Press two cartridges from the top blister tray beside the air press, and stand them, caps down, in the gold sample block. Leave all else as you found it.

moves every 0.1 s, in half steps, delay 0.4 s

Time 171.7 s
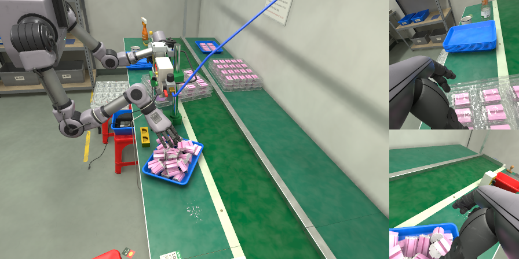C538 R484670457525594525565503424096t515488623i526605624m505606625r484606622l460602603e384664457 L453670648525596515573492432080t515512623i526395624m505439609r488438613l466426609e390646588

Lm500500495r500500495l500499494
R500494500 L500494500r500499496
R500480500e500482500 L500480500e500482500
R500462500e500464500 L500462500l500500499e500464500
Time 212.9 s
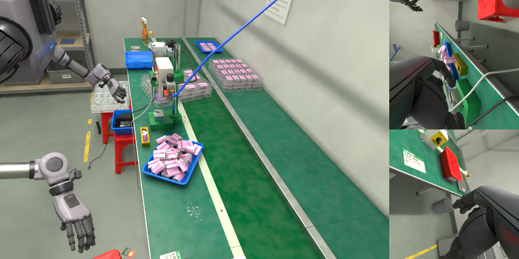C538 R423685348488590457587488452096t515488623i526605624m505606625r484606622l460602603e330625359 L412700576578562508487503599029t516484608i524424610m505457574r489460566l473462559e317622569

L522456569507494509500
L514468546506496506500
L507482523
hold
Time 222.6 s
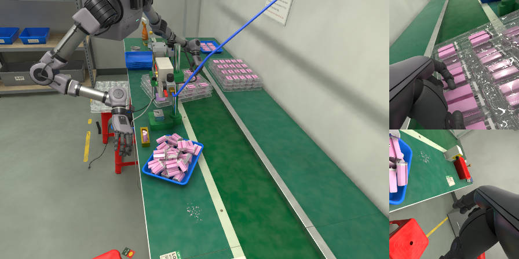C538 R433685449474590464564488424096t515488623i526605624m505606625r484606622l460602603e350625492 L515705689477597488442497582022t515480609i523430610m505456568r488459561l473461555e449624691

L510470499504536458500m500499498
L511478497502536457500t501491498i499508497
L513484498504536458500t501490497i499510496
L514486499506536455500t502489497i499511496
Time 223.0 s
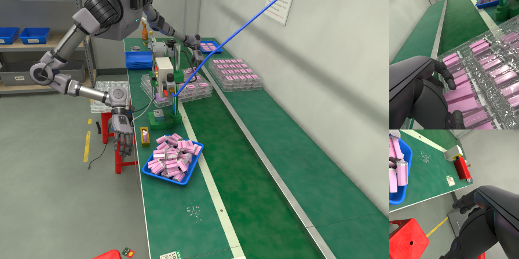C538 R433685449474590464564488424096t515488623i526605624m505606625r484606622l460602603e350625492 L516696690486599491449500586022t515480608i523429610m505456565r488458557l472460553e444620696

L513490501509534454500t502487496i499512495
L512492503509532454500t502486496i499513494
L515492502512532453500t502488496i499512495
L514492504513532454500t502487496i499513495
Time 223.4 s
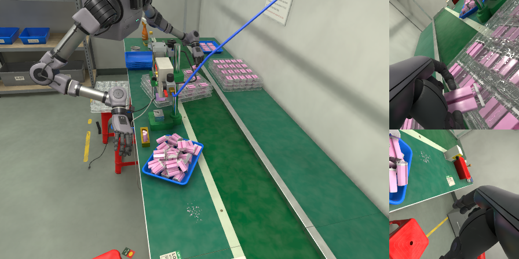C538 R433685449474590464564488424096t515488623i526605624m505606625r484606622l460602603e350625492 L519691690514599494474509596023t515480609i523429610m505455563r488457556l472460551e440616700

L513492505515530455500t502491498i499509497
L513494505515524460500t502492498i500508497
L510496503512518468500t502493498i500506497
L506498501509514477500
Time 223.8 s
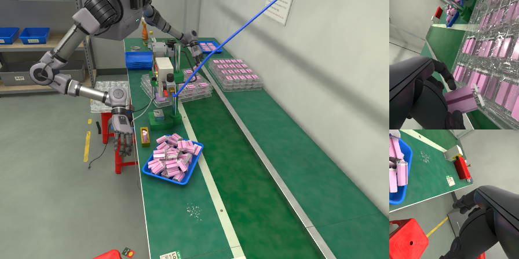C538 R433685449474590464564488424096t515488623i526605624m505606625r484606622l460602603e350625492 L524688690547588494503505600023t515480609i523429610m505455563r488457556l472460551e436614701

L503498502504508489500
hold
hold
hold
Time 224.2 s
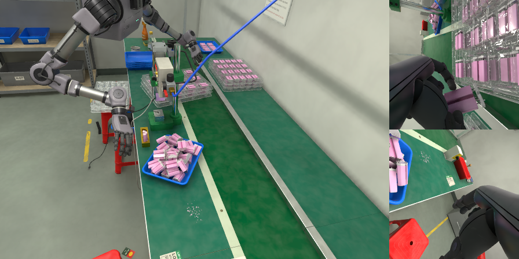C538 R433685449474590464564488424096t515488623i526605624m505606625r484606622l460602603e350625492 L527687691565575492518494598023t516480609i523429610m505455563r488457556l472460551e434613702

hold
B498496502
B495489505
L497502498 B491481509
B488473512
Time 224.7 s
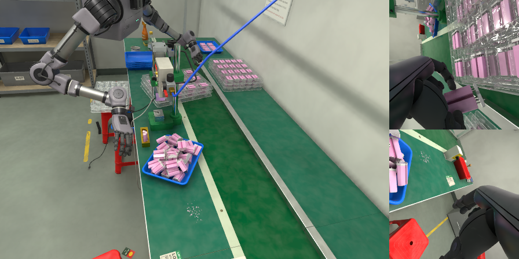C538 R433685449474590464564488424096t515488623i526605624m505606625r484606622l460602603e350625492 L527686691569572491521491597023t516480609i523429610m505455563r488457556l472460551e434613702

B484465516
B481458519
B479452522
B477447524
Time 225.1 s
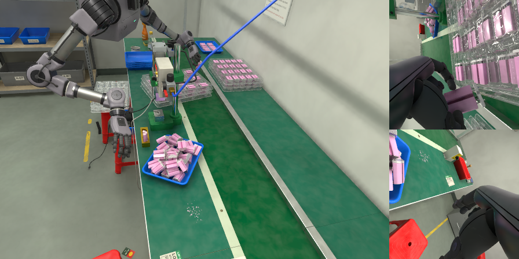C538 R432685444475590463566488426096t515488623i526605624m505606625r484606622l460602603e348625485 L520686688569572493519491598023t516480609i523429610m505455563r488457556l472460551e426613696

B475443526
B473437529
B471434531
B470431531
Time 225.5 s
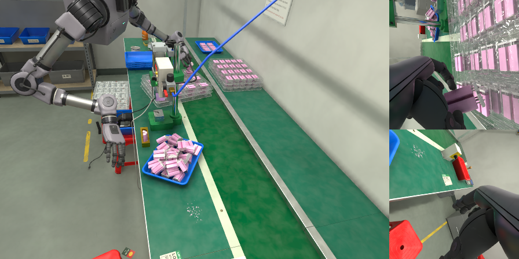C538 R428685430476589462569488429096t515488623i526605624m505606625r484606622l460602603e344625470 L504686679569572496514492599023t516480609i523429610m505455563r488457556l472460551e413613685

B470431531
B471431531
B471432532
B472434530
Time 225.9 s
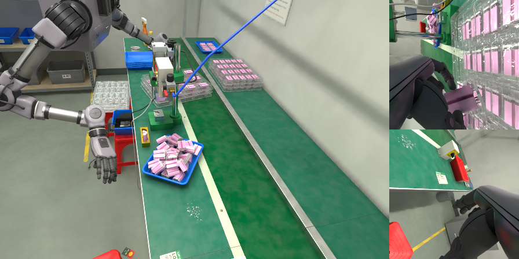C538 R425685409480589460575488435096t515488623i526605624m505606625r484606622l460602603e337625443 L480686663569572502506492599023t516480609i523429610m505455563r488457556l472460551e389613662

B473439528
B474442527
B476446525
B479451522
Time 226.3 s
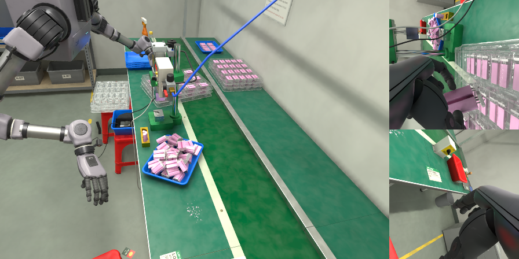C538 R422685385483589458581488442096t515488623i526605624m505606625r484606622l460602603e332625411 L455686643569572508497492600023t516480609i523429610m505455563r488457556l472460551e364613634

B482458519
B484465516
B487472513
B491480509
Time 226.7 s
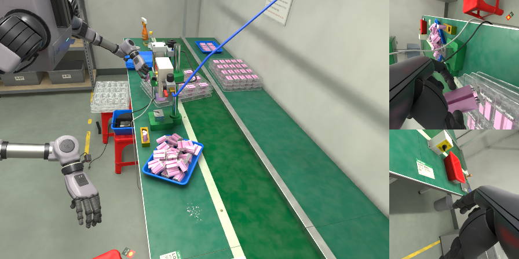C538 R422685363487589457585488449096t515488623i526605624m505606625r484606622l460602603e331625378 L433686623568572514489492599023t516480609i523429610m505455563r488457556l472460551e342613603

B495488506
hold
hold
hold
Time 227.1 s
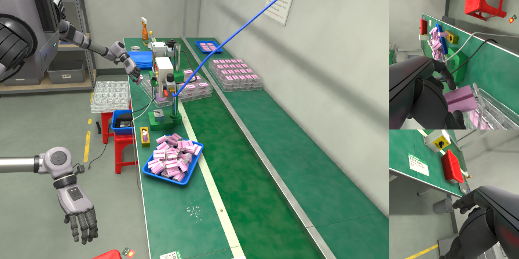C538 R423685354488589457587488452096t515488623i526605624m505606625r484606622l460602603e331625366 L424686613567572516485492599023t516480609i523429610m505455563r488457556l472460551e334613591

hold
hold
hold
L500508472499502495500
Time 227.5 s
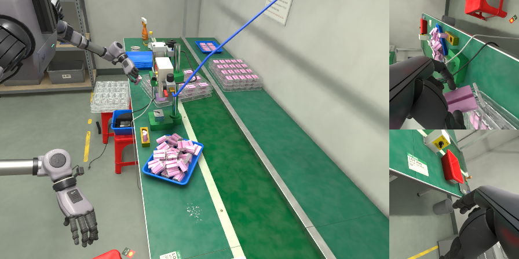C538 R423685353489590457587488452096t515488623i526605624m505606625r484606622l460602603e331625363 L423686612567572517484491598023t516480609i523429610m505455563r488457556l472460551e332613588

L498518441496504488500
L492524404494504483500
L487520385492504479500
L481508372492504474500i499507498
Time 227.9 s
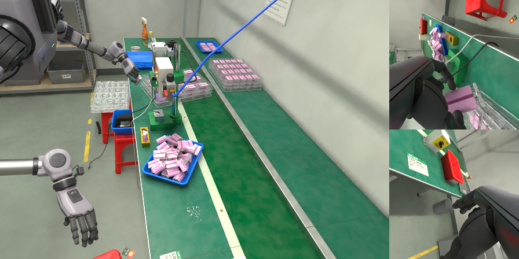C538 R424685353489590457587488452096t515488623i526605624m505606625r484606622l460602603e331625363 L423686611568571516485492598023t516480609i523429610m505455563r488457556l472460551e332613588

L479494371493500473500t501491497i499508497
L478482370493496473500t501490497i499510497
L480474374493494473500t501489497i499511496
L493468372494490471500t502487496i499512495
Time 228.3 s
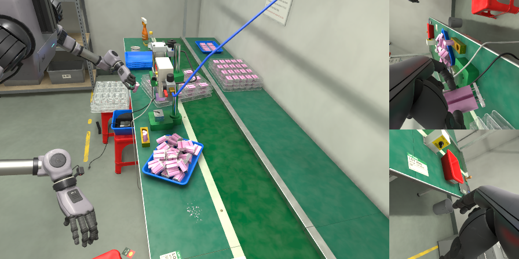C538 R423685352489589457587488452096t515488623i526605624m505606625r484606622l460602603e331625363 L422690588578561511487499599023t516480609i523429610m505455563r488457556l472460551e321617580

L515470378495484469500t502486496i499513495
L553494404496482472500
L591518429497484477500
L612536460498490487500i499514494
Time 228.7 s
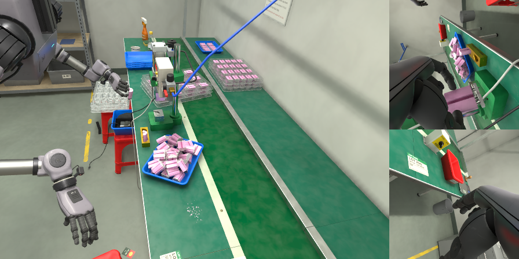C538 R423685353489590457587488452096t515488623i526605624m505606625r484606622l460602603e331625363 L418685565587548512483505598022t515479608i523429610m505455563r488457556l472460551e310619571

L610538480499496495500
L587532494
L563520496
L532510498
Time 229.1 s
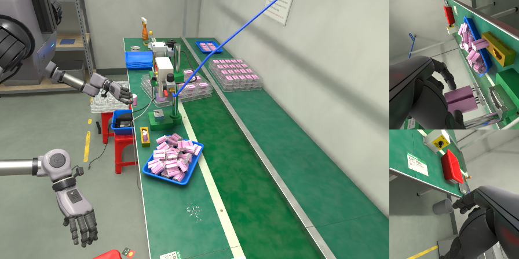C538 R423685352489589457587488453096t515488623i526605624m505606625r484606622l460602603e331625363 L434686546592531524472511595022t515479609i523429610m505455563r488457556l472460551e314640541

L512504500
Lt502490497i499510496
L499500502t502494498i499507497
hold
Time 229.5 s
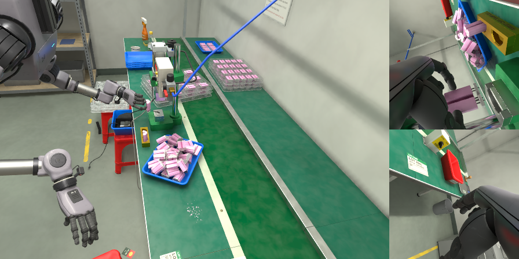C538 R424685352489589457587488452096t515488623i526605624m505606625r484606622l460602603e331625363 L448690545592530524472511595022t515479609i523429610m505455563r488457556l472460551e326646537

hold
L519506507498502499500
L538512514498502496500
L549514515498502496500
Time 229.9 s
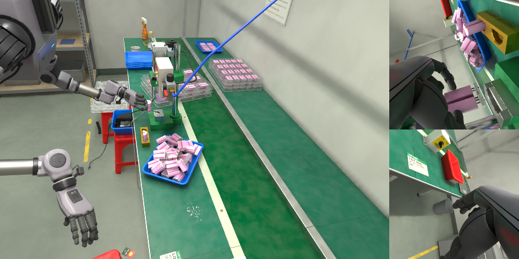C538 R423685352489590457587488452096t515488623i526605624m505606625r484606622l460602603e331625363 L449691545592531524472511595022t516479609i523429610m505455563r488457556l472460551e328647537

L542516511499502497500
L528516508
L517516506
L512514503
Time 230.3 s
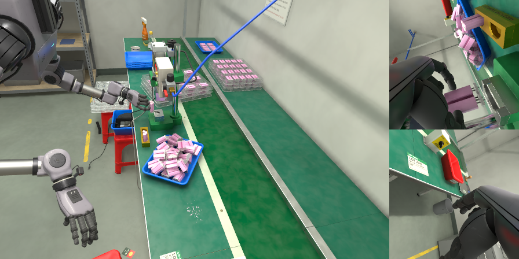C538 R423685352489590457587488453096t515488623i526605624m505606625r484606622l460602603e331625363 L454692547593529522473513595023t516480608i523429610m505455563r488457556l472460551e332648538

L508514502
L504514500
L502514501
hold
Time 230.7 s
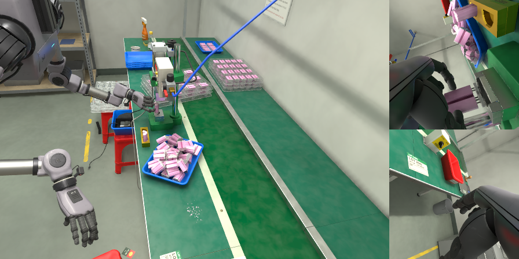C538 R423685352489590457587488453096t515488623i526605624m505606625r484606622l460602603e331625363 L459695549593529521474513596023t516480608i523429610m505455563r488457556l472460551e341650538

hold
Lt501492498i499508497
Lt501491498i499509497
Lt501492498i499508497
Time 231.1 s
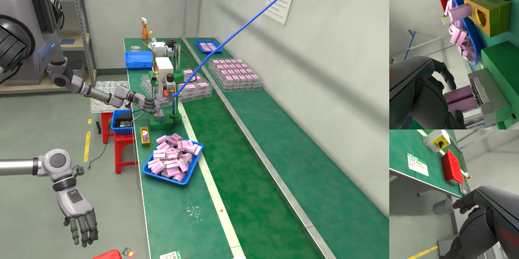C538 R423685352489590457587488452096t515488623i526605624m505606625r484606622l460602603e331625363 L460698549593529521474513596023t516480608i523429610m505455563r488457556l472460551e344651537

Lt501494498i499507497
Lt501497499i500503499
L500502500t501500500i500501500
L498500499t500501500i500499500
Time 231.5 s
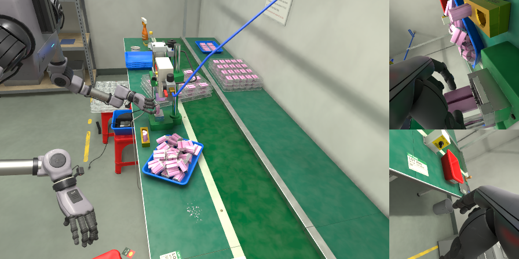C538 R423685352489590457587488452096t515488623i526605624m505606625r484606622l460602603e331625363 L460698549593529521474513596023t515479608i523429610m505455563r488457556l472460551e343651537

hold
Lt500502500i500498500
Lt500504500i501495500m500501505r500502504l500502504
Lt500507505i501492503m500501506r500503506l500501504
Lt500509509i501490507m500500506r500502507l500501505
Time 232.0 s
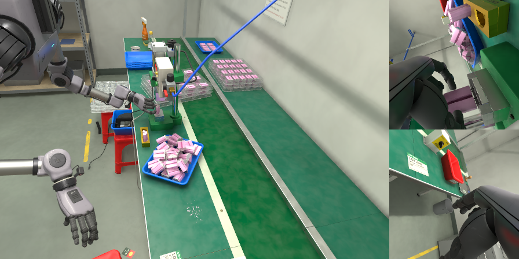C538 R423685352489590457587488452096t515488623i526605624m505606625r484606622l460602603e331625363 L460698549593529522474513596023t516480608i523429610m505455563r488457556l472460551e343651537

Lt499511512i500491510m500500506r500501506l500501504
Lt500510511i501490512m500501505r500500504l500501504
Lt500507507m500501504
Li500496504
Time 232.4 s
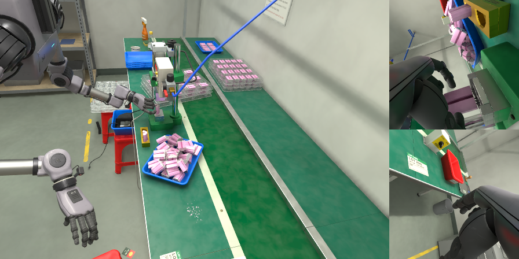C538 R423685352489590457587488452096t515488623i526605624m505606625r484606622l460602603e331625363 L460698549593529522474513596032t516486611i524422612m505456568r489460561l473461555e343651537

hold
Lt500501500
hold
hold
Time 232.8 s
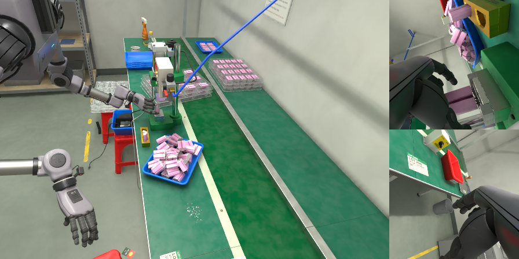C538 R423685352489590457587488452096t515488623i526605624m505606625r484606622l460602603e331625363 L460698549593529522474513596050t515498624i524409626m505457574r489460566l473462559e343651537

L486500496
L466500491
L448498478500502500500
L440492460
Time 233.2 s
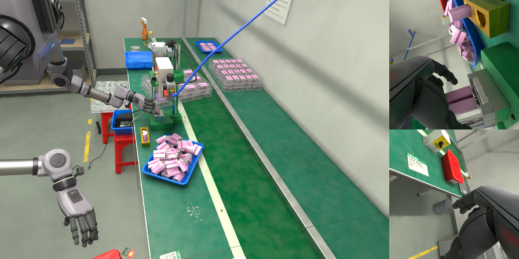C538 R423685352489590457587488452096t515488623i526605624m505606625r484606622l460602603e331625363 L460698549593529522474513596051t515499624i525409626m505457574r489460566l473462559e343651537

L445476437501506498500
L453456416502508497500
L461434405504508498500
L470420405507506497500
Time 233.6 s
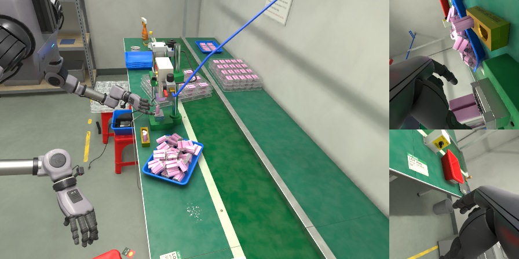C538 R423685352489590457587488452096t515488623i526605624m505606625r484606622l460602603e331625363 L452698546593529521475513596051t515499624i525409626m505457574r489460566l473462559e337650536

L480408416508502495500
L488396427509498496500
L493386442510494495500
L500380458513488494500
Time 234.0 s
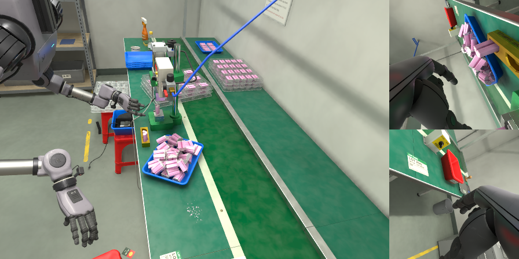C538 R423685352489589457587488452096t515488623i526605624m505606625r484606622l460602603e331625363 L443687528594528518479511597051t515499624i525409626m505457574r489460566l473462559e323647528

L505380475512484491500
L514382492512480488500
L523394504509478489500
L535410516505480487500
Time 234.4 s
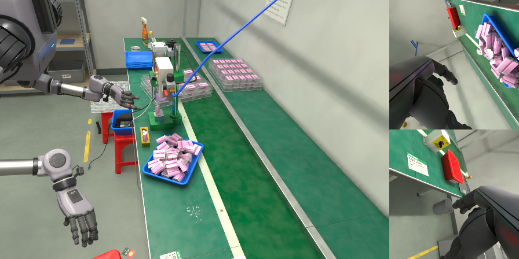C538 R423685352489589457587488452096t515488623i526605624m505606625r484606622l460602603e331625363 L440665514594523523475504597051t515499624i525409626m505457574r489460566l473462559e313643517

L543440521503486490500
L552464522502492492500
L550484518500496496500
L541496513
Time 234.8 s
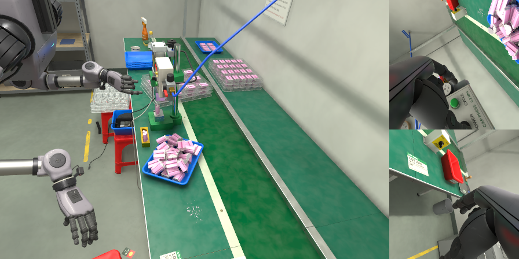C538 R423685352489589457587488452096t515488623i526605624m505606625r484606622l460602603e331625363 L443642513591515539461499592051t515499624i525409626m505457574r489460566l473462559e312642511

L530500509
L522500506
L515500502
hold
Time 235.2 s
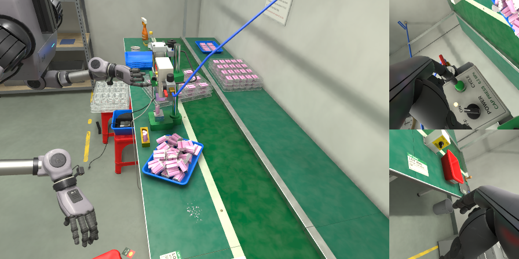C538 R424685352489590457587488453096t515488623i526605624m505606625r484606622l460602603e331625363 L453636518589510544456500590051t515499624i525409626m505457574r489460566l473462559e322647520

L503500502
Li500499499
Li500499499
hold
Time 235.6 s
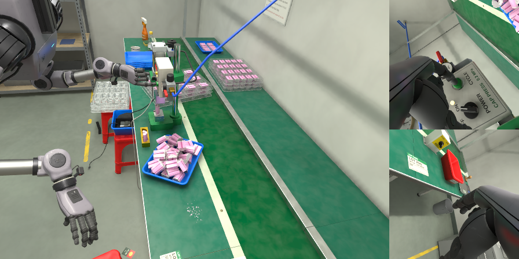C538 R423685352489589457587488453096t515488623i526605624m505606625r484606622l460602603e331625363 L457636519589510544456500590051t515499624i524410626m505457574r489460566l473462559e328649524

L486500496t500495496i500503498
L460502490t500491491i499507494
L440512480499502502500t500489487i499510490
L435530475499508506500t500496493i500505493
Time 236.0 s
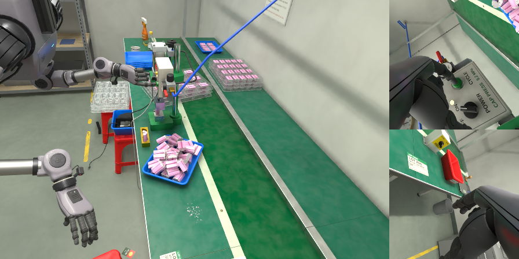C538 R423685352489590457587488452096t515488623i526605624m505606625r484606622l460602603e331625363 L457636519589510544456500590051t515499624i525409625m505457574r489460566l473462559e328649524

L446554477497514510500t500496493i500504493
L460580485493518512500t500498500i500502500
L469600498488520512500t500490498i499510498m500500498r500500498l500500499
L473618510487520511500t500499498i500502496m500500501r500500501l500501500
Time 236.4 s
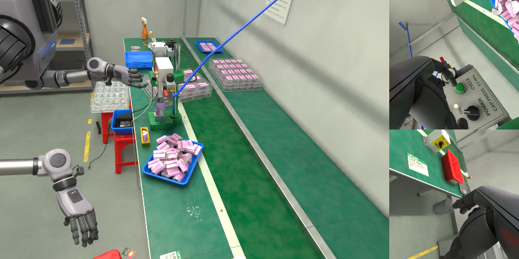C538 R423685352489589457587488452096t515488623i526605624m505606625r484606622l460602603e331625363 L447638515590512542458499591035t515487613i524419616m505457574r489460566l473462559e316644516

L480622525487516511500t501495498i500505497m500500499r500500499l500500499
L487622541487512511500t501490497i499509497m500500497r500499498l500500498
L493614559489506510500t500503500i500497500m500500501r500500501l500500501
L498608573490500508500i501494499m500500502
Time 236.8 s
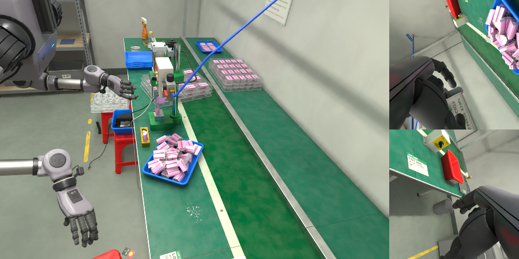C538 R423685352489590457587488452096t515488623i526605624m505606625r484606622l460602603e331625363 L440658514594522527471503596025t515481610i523426613m505457573r489460565l473462559e311641514

L506598583492496509500
L515588593495494509500
L531570596498492508500
L552550589499492506500
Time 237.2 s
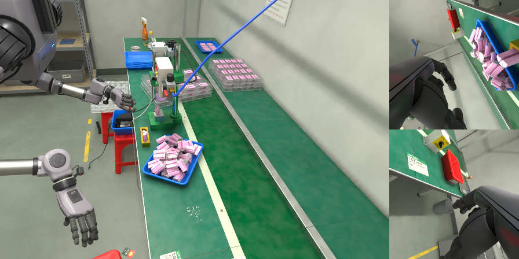C538 R423685352489590457587488452096t515488623i526605624m505606625r484606622l460602603e331625363 L438683524593530519477510597026t516482609i523425611m505457574r489460566l473462559e315643524

L566530570
L562512540499496502500
L545502518
L521500503
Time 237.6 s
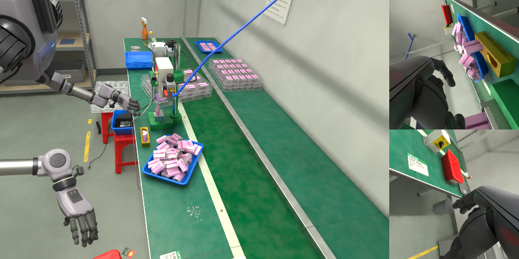C538 R423685352489590457587488453096t515488623i526605624m505606625r484606622l460602603e331625363 L442697541591535521473512596030t515485609i524422610m505457574r489460566l473462560e323646533

hold
hold
hold
L513498498
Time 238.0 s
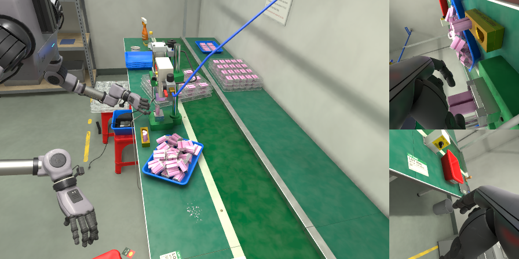C538 R424685352489590457587488453096t515488623i526605624m505606625r484606622l460602603e331625363 L453699549591535523471513595030t515485609i524422610m505457574r489460566l473462560e336649538

L527498498
L532498498
L526500499
L521502501
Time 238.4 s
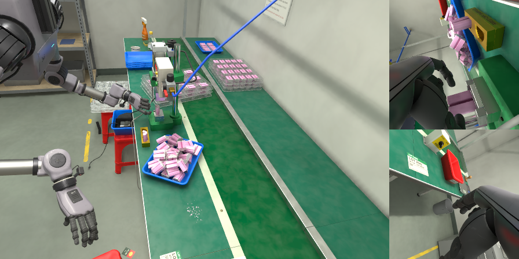C538 R423685352489590457587488452096t515488623i526605624m505606625r484606622l460602603e331625363 L453700549591536523471512595030t515485609i524422610m505457574r489460566l473462560e336649538

L518500501
hold
hold
L499500502
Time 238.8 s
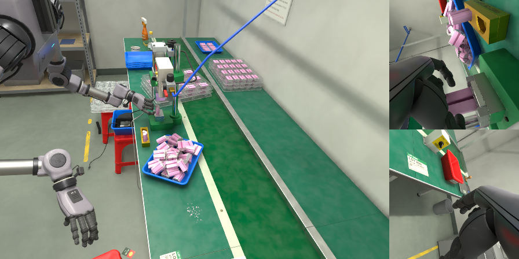C538 R423685352489589457587488453096t515488623i526605624m505606625r484606622l460602603e331625363 L458699549591536523471512595030t515485609i524422610m505457574r489460566l473462560e341650538

hold
hold
hold
Lt500497499i500504500
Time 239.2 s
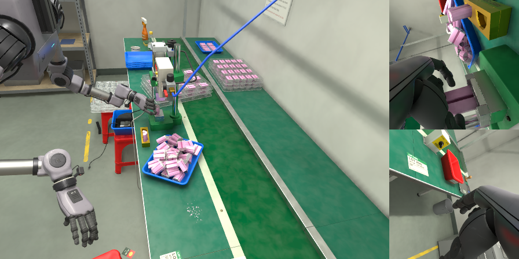C538 R423685352489590457587488452096t515488623i526605624m505606625r484606622l460602603e331625363 L460699549591536523471512595030t515485609i524422610m505457574r489460566l473462560e343651538

Lt500496499i500505500
Lt500496499
Lt500496500i500505500
Lt500495500i500505500
Li500505500
Lt500500499i500501499
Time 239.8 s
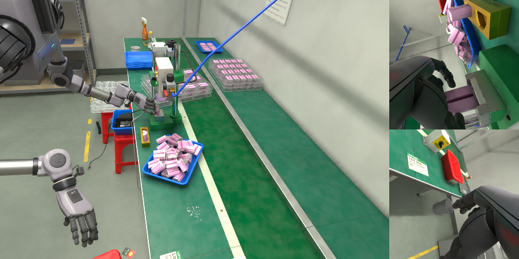C538 R423685352489590457587488452096t515488623i526605624m505606625r484606622l460602603e331625363 L460699549591536523471512595026t516482609i523426610m505457574r489460566l473462560e343651538

Lt501496498i500506497m500500499r500500498l500500499
Lt501491497i499511495m500500497r500500497l500500497
Lt501487497i499513495r500500497
L500494500m500500497r500500497l500500497
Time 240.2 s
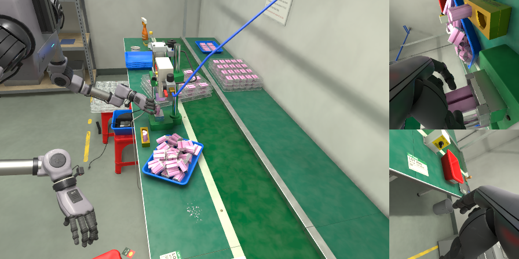C538 R423685352489590457587488452096t515488623i526605624m505606625r484606622l460602603e331625363 L460699549591536523471512595022t515479609i523429611m505457574r489460566l473462560e343651538

L500482500t502486496i499514494m500500497r500500497l500500498
L496474500m500500497r500500497l500500498
L488474497m500500497r500500497l500500498
L466482491
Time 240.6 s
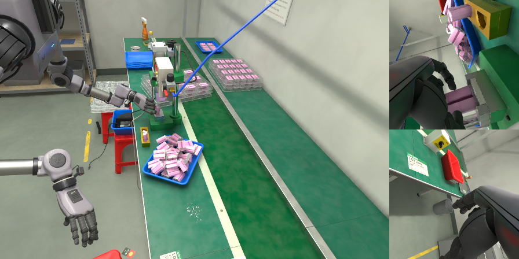C538 R423685352489590457587488452096t515488623i526605624m505606625r484606622l460602603e331625363 L460699549591536523471512595022t515480609i523430610m505457572r489460563l473462557e343650538

L439488485m500500497r500499497l500499498
L425496466
L429502443500502500500t503486496m500500497r500499498l500499498
L453508418
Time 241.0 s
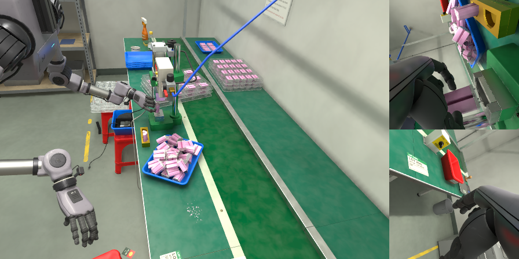C538 R424685352489590457587488452096t515488623i526605624m505606625r484606622l460602603e331625363 L459695549591536523471512595022t514480609i523430610m505457568r489460560l473462555e340650539

L482514405500502500500m500499498r500499499l500499499
L501524409500504500500
L507536430
L505544456
